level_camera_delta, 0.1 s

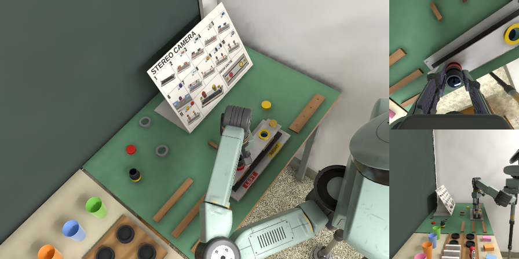R 22 1081 560, 0 100 0, 95 0 30, 35. Base. Camera 2007, -10 84 54, 99 11 0

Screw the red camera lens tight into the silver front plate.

R500500500500500500490 B500500500
